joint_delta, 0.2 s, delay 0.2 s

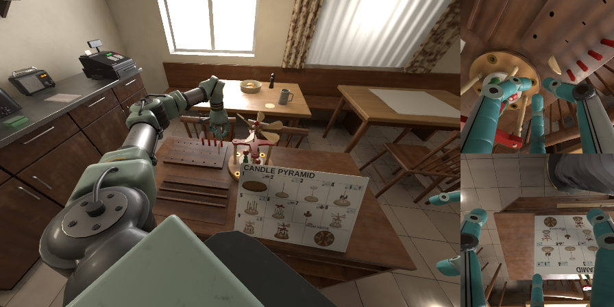R joints 105 45 -75 116 -120 137 114, 402 -204 391, 0 0 -100, 0 100 0, 142, tips 0 -82 147, 71 41 147, -71 41 147. L joints 80 59 -77 67 -129 109 74, 541 496 190, 2 -6 -100, -20 98 -6, 19, tips 0 18 147, 15 -9 147, -15 -9 147. Torso joints 449. Base. Head 40 44. Camera 90 54 669, 55 46 -69, 64 -77 0

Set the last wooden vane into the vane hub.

L473447492395448481633499t500500500i499500499m501500500 B500500500
